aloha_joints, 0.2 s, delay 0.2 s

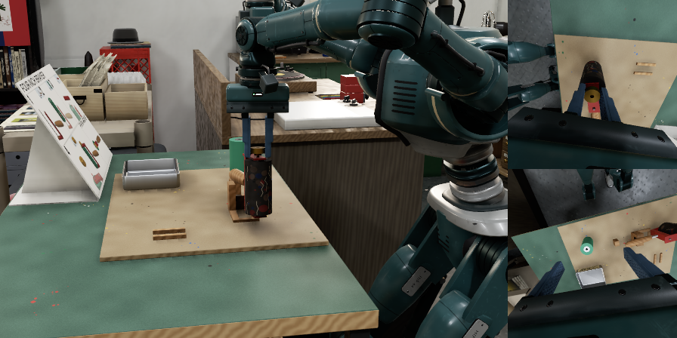R joints 111 41 -72 104 -65 115 -108, 382 -168 291, 0 0 -100, 0 100 0, 110. L joints 122 33 -112 104 -65 81 145, 433 125 159, 1 1 -100, 99 -15 1, 26. Torso joints 355. Base. Camera 606 1238 427, -14 -96 -26, -99 15 -1
[2.129, 0.574, -1.961, 1.814, -1.143, 1.412, 2.530, 0.24, 1.934, 0.708, -1.261, 1.815, -1.133, 2.010, -1.892, 1.00, 0.355, 0.000, 0.000, 0.000]

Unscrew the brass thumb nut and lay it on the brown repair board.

[2.092, 0.487, -1.935, 1.709, -1.148, 1.437, 2.390, 0.15, 1.934, 0.710, -1.261, 1.817, -1.132, 2.009, -1.890, 1.00, 0.356, 0.000, 0.000, 0.000]
